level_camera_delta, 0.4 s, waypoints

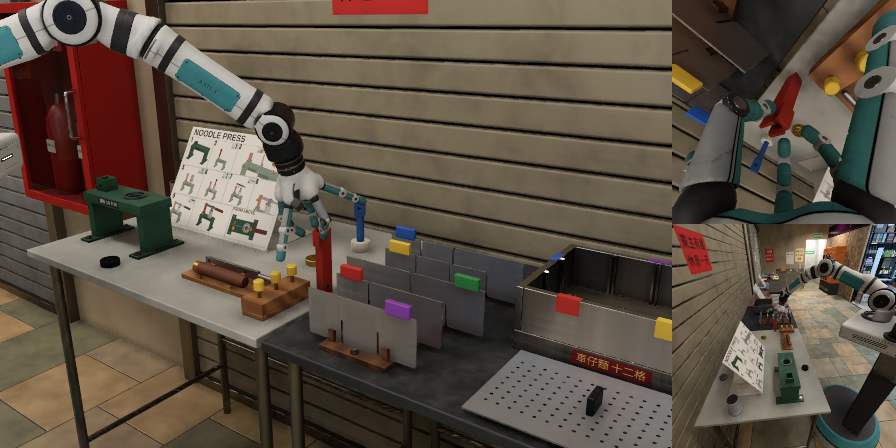R -56 465 1368, 27 94 21, -60 0 80, 45, tips 0 -30 147, 113 -37 129, 18 25 146, -18 25 146, -113 -37 129. Base. Camera 615, -1 31 95, 100 2 0

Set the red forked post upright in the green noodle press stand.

R514548511500500500498t500500500i500500500m499499500r501499500l500500500 B500500500
